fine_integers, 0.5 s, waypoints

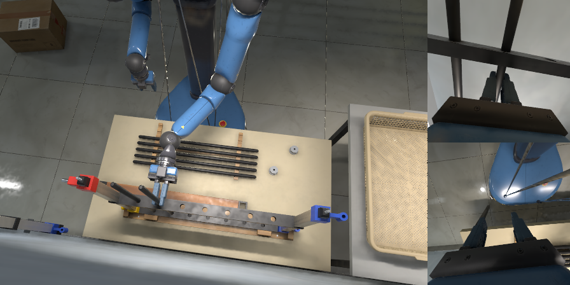R 140 -209 737, -7 0 -100, -8 100 1, 54. L 690 -9 961, 100 0 0, 0 100 -1, 15. Base. Camera 820 217 2010, -33 -6 -94, -13 99 -2
14033,-20924,73697,1257,-30717,-39,5388,69047,-889,96137,-43,15664,-39,1528,0,0,0

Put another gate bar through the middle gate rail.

14025,-20925,73792,1264,-30786,-119,5388,69047,-889,95137,3,15724,7,3028,1,5,2
